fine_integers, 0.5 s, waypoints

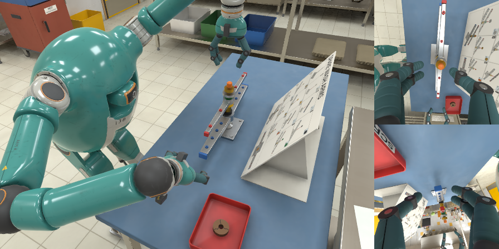R 504 -194 112, -5 72 -69, -99 8 15, 58, tips 0 -38 146, 12 37 146, -12 37 147. L 490 134 264, -1 6 -100, 100 -2 -1, 50, tips 0 34 146, 12 -33 146, -12 -33 147. Base. Camera 716 -601 663, -35 67 -66, 90 44 -4
50449,-19360,11210,-16525,19074,8516,5769,0,-3788,14587,1151,3703,14637,-1152,3677,14667,49005,13448,26436,-22109,-21595,-514,5006,0,3402,14557,1151,-3319,14649,-1152,-3307,14672,0,0,0

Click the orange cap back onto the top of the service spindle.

50451,-19296,11241,-16530,19080,8507,5764,0,-3814,14590,1152,3697,14678,-1152,3702,14642,42842,20119,28906,-22089,-21579,-512,5028,0,3414,14553,1151,-3292,14650,-1152,-3325,14665,-4,2,0
